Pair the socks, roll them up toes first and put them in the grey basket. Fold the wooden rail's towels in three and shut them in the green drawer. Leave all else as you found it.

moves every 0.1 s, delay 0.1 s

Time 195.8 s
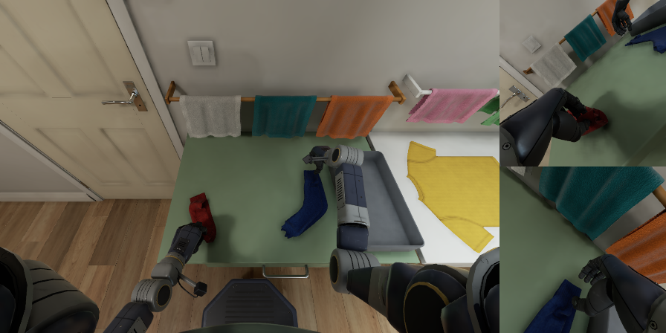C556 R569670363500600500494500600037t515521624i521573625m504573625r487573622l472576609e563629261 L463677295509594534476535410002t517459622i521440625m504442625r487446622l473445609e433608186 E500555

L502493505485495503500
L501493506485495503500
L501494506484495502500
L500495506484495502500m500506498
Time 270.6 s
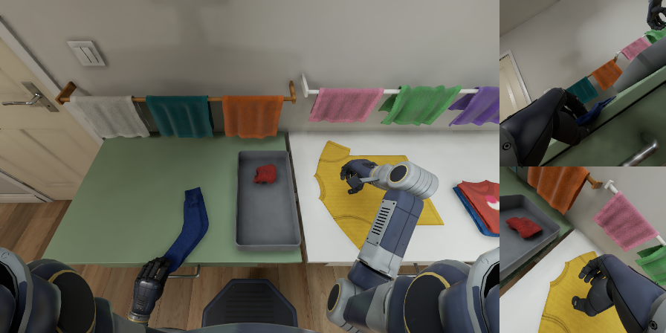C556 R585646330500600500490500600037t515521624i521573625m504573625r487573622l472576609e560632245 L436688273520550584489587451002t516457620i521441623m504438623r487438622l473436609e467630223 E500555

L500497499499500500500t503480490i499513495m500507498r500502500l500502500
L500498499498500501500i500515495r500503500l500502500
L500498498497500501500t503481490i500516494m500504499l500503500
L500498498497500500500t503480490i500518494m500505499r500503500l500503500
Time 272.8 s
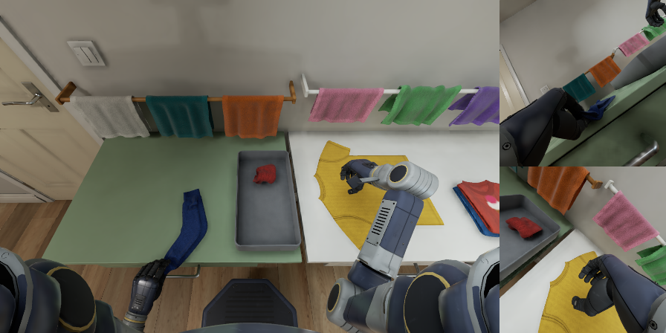C556 R585646330500600500490500600037t515521624i521573625m504573625r487573622l472576609e560632245 L435687273519556581487583446000t517453621i516440626m504446624r487449622l472446609e470627218 E500555

Le495496482
Le494495482
Le492495482
Le492495483
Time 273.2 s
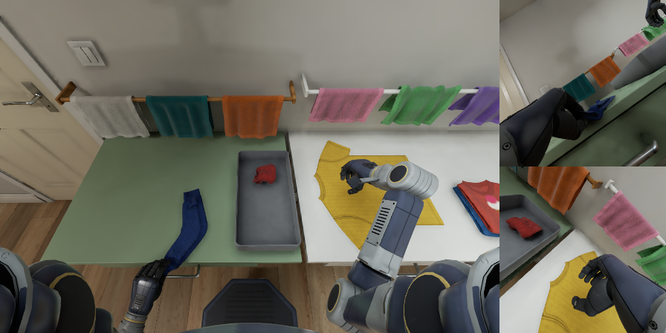C556 R585646330500600500490500600037t515521624i521573625m504573625r487573622l472576609e560632245 L436687273519555581487583446000t517453621i516440626m504446624r487449622l472446609e468626212 E500555

L500499499498500501500
L500497500495501502500
L501494501491502503500e507491485
L502492502488503503500
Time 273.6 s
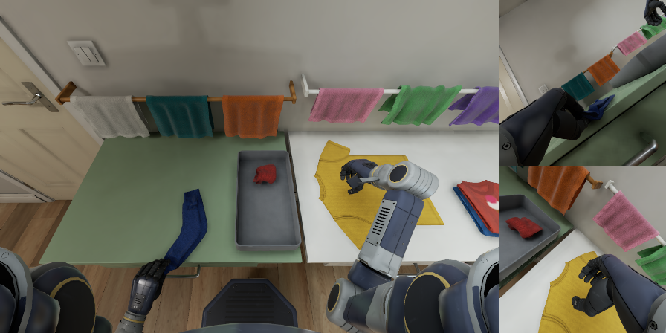C556 R585646330500600500490500600037t515521624i521573625m504573625r487573622l472576609e560632245 L436686273519560577485580441000t517453621i516440626m504446624r487449622l472446609e469622204 E500555

L502491502487504504500
L502491503486504504500
L502492503485504505500t502475486e501486479
L502492503485504505500e497486478
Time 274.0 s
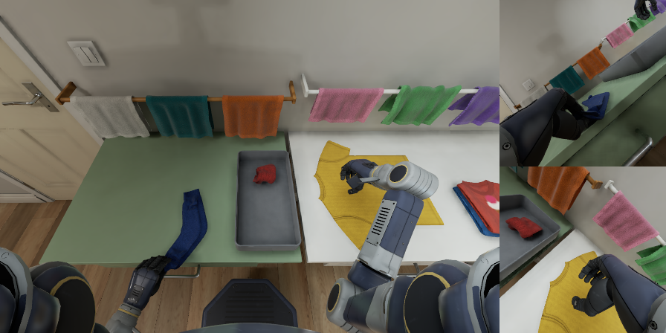C556 R585646330500600500490500600037t515521624i521573625m504573625r487573622l472576609e560632245 L436683274519574564478567429000t517453621i516440626m504446624r487449622l472446609e471618198 E500555

L503492504486504505500e496488483
L502492504486503506500m500507497l500501500
L502493504485503506500i503524490
L503493505485504506500
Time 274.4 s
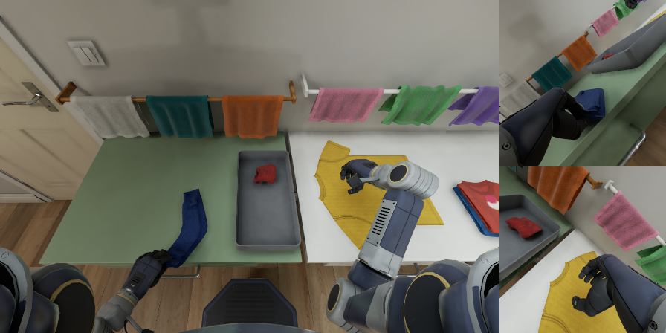C556 R585646330500600500490500600037t515521624i521573625m504573625r487573622l472576609e560632245 L437680275515590541468544416000t517453621i517440626m504446624r487449622l472447609e469612189 E500555

L503494506486504506500t501475486
L503494506486503506500i492523490m501504498r500501500l500501500
L504495506486503506500i490521491
L504495506486504507500m501505498
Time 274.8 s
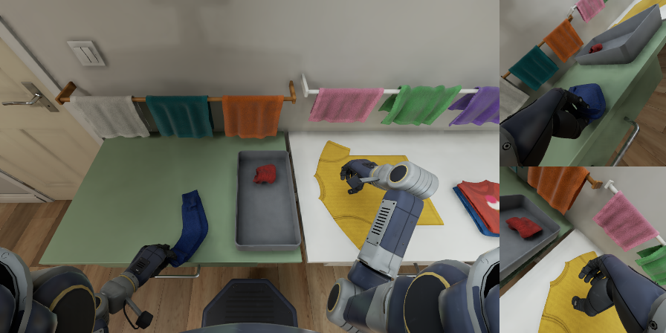C556 R585646330500600500490500600037t515521624i521573625m504573625r487573622l472576609e560632245 L439678277508598519460521411000t519451620i531443626m504449623r487449622l472448609e463611186 E500555

L504495507486504507500
L505496507485504507500t501477487
L505497507485504507500
L505497508486504507500i490521491
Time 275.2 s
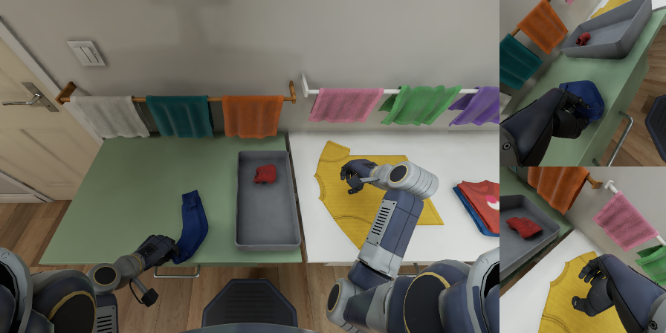C556 R585646330500600500490500600037t515521624i521573625m504573625r487573622l472576609e560632245 L440676279498600497453496412000t519451620i530442626m504448623r487450622l472448609e457616192 E500555

L505499508486503508500t501477486r500501500
L506500508486502508500i490522491
L506500508486502508500
L506501509486502509500
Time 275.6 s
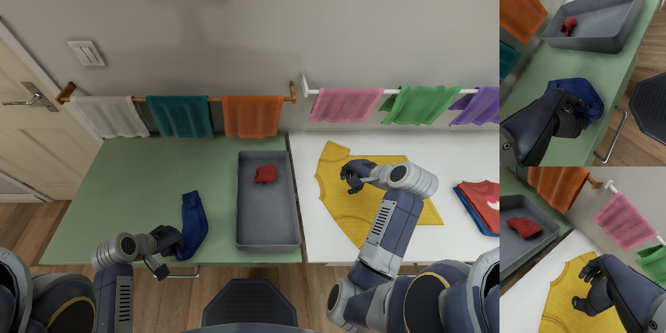C556 R585646330500600500490500600037t515521624i521573625m504573625r487573622l472576609e560632245 L442676282488597479451475416000t518450620i527441627m504448623r487450622l472448609e454622199 E500555

L506501509486501509500i499527489
L506502509486501509500
L506502509486501508500
L507502509486501508500l500501500
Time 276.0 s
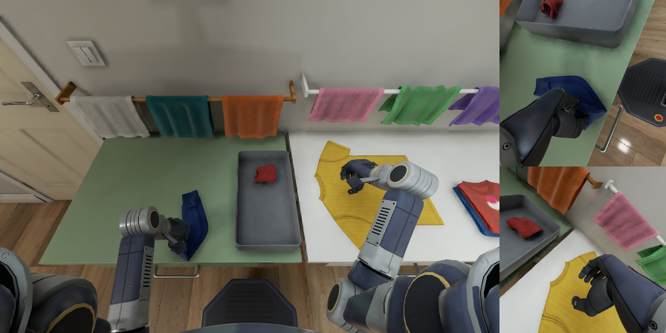C556 R585646330500600500490500600037t515521624i521573625m504573625r487573622l472576609e560632245 L444676286475587459455451425000t520451620i522438627m505449623r487451622l472448609e451629214 E500555

L507504510486501509500
L507506510487501509500
L506507509488500508500
L505508508489500507500
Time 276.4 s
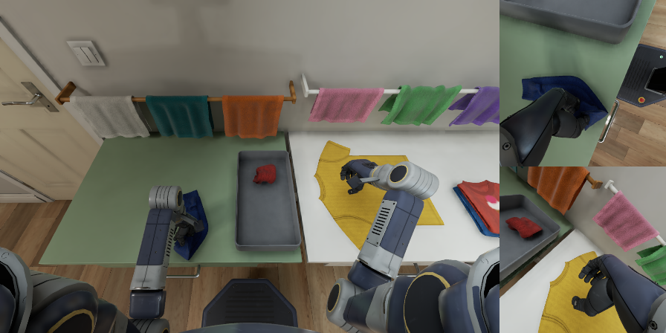C556 R585646330500600500490500600037t515521624i521573625m504573625r487573622l472576609e560632244 L447678290462571440463429440000t521451620i523438627m505450623r487451622l472449609e452632233 E500555

L504507506493500504500
L503506503496500502500
L501504501
L500502500
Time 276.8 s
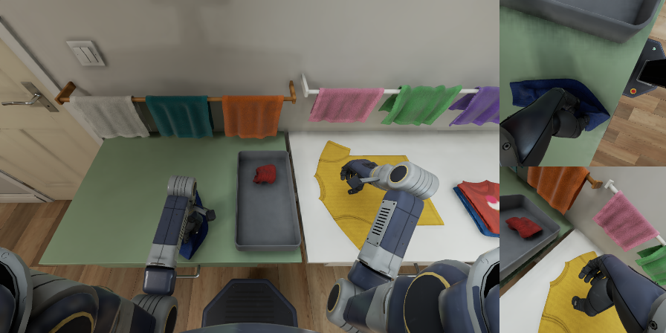C556 R585646329500600500490500600037t515521624i521573625m504573625r487573622l472576609e560632244 L448680292458561433468421448000t521451620i523438627m505450623r487451622l472449609e453632239 E500555

hold
hold
L500499499502500499500
L500498499505500497500t499477487
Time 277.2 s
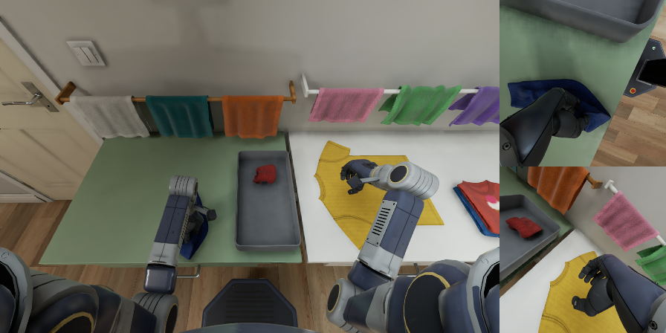C556 R585646329500600500490500600037t515521624i521573625m504573625r487573622l472576609e560632244 L448681293459562433467422447000t521451620i523438627m505450623r487451622l472449609e453632238 E500555

L500498499508500495500t498484492i497522492m500502499r500498500l500498500
L500498499510500494500t495501500i498512496m500496501r500493500l500495500
L500499500511501493500t494513503i498504498m499492502r500492500l500493500
L500499500512501492500t494515504m499492502r500492500l500494500
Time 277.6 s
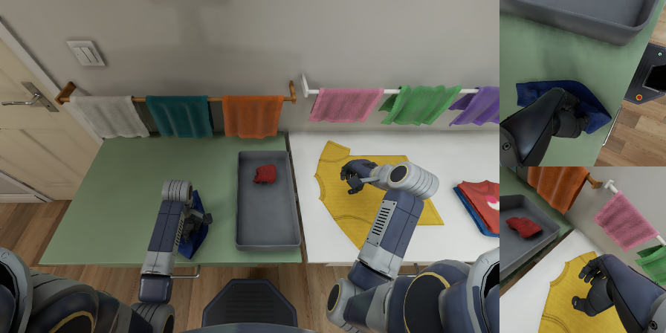C556 R585646329500600500490500600037t515521624i521573625m504573625r487573622l472576609e560632244 L449681293463571440463430439000t521451621i522438627m505449623r487448622l472447609e452632233 E500555

L500498499512500492500t494516503i499501498m499491502r500494500l501493500
L500498499512500492500t498511502i500497500m500494501r500495500l500493500
L500499500513500492500t500505500i500496500r500496500l500494500
L500499500513500492500t501502500i500496501m500498500r500496500l500495500
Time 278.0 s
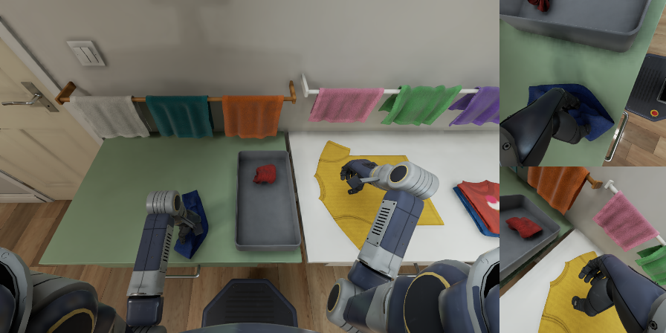C556 R585646330500600500490500600037t515521624i521573625m504573625r487573622l472576609e560632244 L449681294472585455455447429014t514469625i521441625m504438626r487439622l473438609e451631224 E500555

L500499499512500492500t501501500i500496500m500498500r500496500l500496500
L500499499512500492500t500502500i500496500m500497500l500497500
L500499500512500492500t500503500i500496500m500496500r500497500l500497500
L500499500512500492500
